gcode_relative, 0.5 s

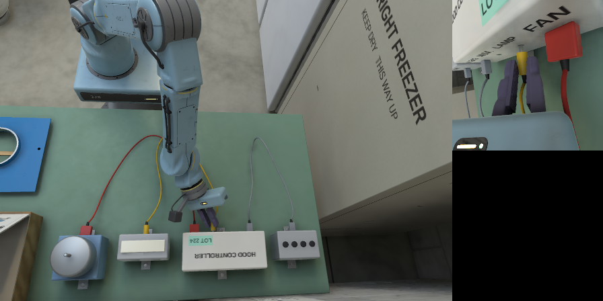R 609 317 845, 73 41 -55, 2 -81 -58, 12. Camera 743 259 1653, -39 12 -91, 3 99 12

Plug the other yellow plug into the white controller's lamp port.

G91 G1 X7.1 Y-1.3 Z-0.3 A0.0 B0.0 C0.0 S0.0
